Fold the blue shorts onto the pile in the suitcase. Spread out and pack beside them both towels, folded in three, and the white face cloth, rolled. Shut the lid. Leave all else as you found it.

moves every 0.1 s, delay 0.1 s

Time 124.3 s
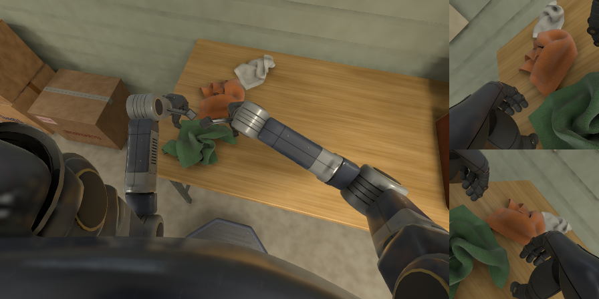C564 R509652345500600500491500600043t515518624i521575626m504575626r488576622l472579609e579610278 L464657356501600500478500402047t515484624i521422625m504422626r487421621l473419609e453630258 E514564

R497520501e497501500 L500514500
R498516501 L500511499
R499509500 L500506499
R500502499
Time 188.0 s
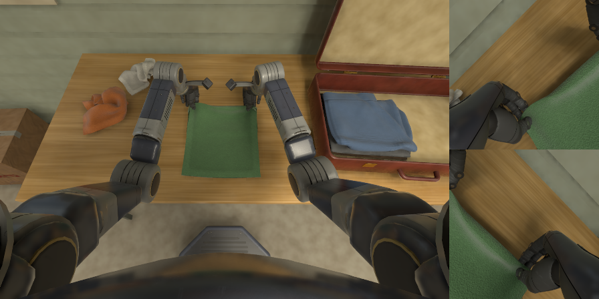C563 R525662381500598480485520597002t516542623i520558625m503558625r488553622l472554609e552615291 L472663381500598479483480404000t517456622i522439625m504442624r487446622l473444609e451616291 E500563

R500508510498500500500 L500508510498500500500
R500507509498500500500i500484494 L500507510498500500500
R500505508498500500500 L501505509498500500500
R500504508498500500500 L501504507498500500500
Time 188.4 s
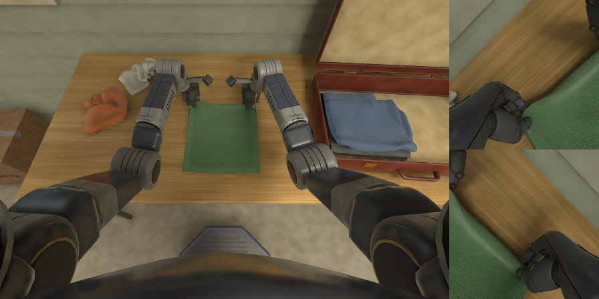C563 R525666385500597476484523596002t516541623i519558625m503558625r488553622l472554609e551610297 L472666385500597476483476404000t517456622i522440625m504442624r487446622l473444609e452611297 E500563

R500502507 L500502506
R500501505t503525488 L500501505t502481491i498516494
R500500503t502519492i501487495m501493497r500500499l500501500 L500500503t501484493i498514495m500504498
R500499502t500503498i501496498m501499499r500505499l500506500 L500499502t501485494m500504499
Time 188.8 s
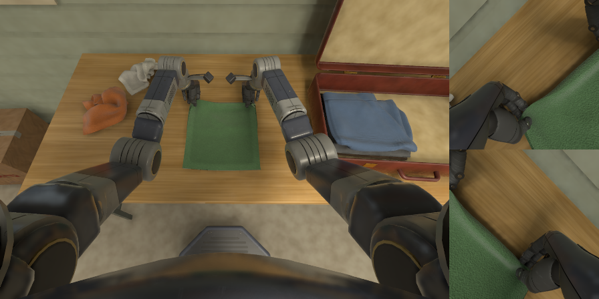C563 R525667388500597475484525596002t516541623i520558625m504558625r488553622l472555609e550607300 L472667388500597475483475405000t516456622i521439625m504442624r487446622l473444609e452608300 E500563

Rt499493501i501502500m500503500r500507499l500507500 Lt501491497i500511497m501502500r500498500l499498500
Rt499492501i500503500m500503500r500507500l500506500 Lt500502500i500505498m501499500r500495500l499495500
Rt499492501l500504500 Lt499510502i500501499m500498500r500494500l500493500
Lt499511502i500500499m500497500r500495500
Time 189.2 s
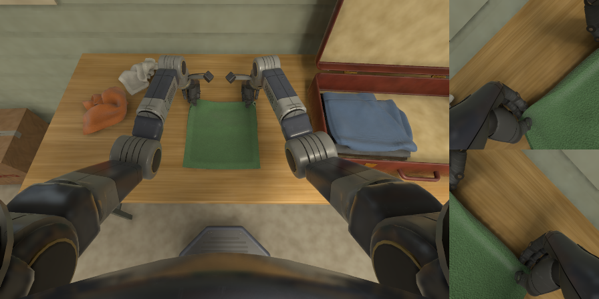C563 R525667388500597475484524596011t515535624i521560625m504561625r488561621l472562609e550606300 L472667389500597475483475405003t516458622i521439625m504441625r487442622l472440609e452607300 E500563

Rt500499500 Lt499510502i500499500m500498501
Rt500496500i500504500m500504500r500504500l500505500 Lt500508501i500496501m500495501r500495500l500496500
R500498499t500497500 L500498499i500496500l500496500
Rt500496500i500504500m500504500r500504500l500504500 Li500496500m500496500r500496500l500496500
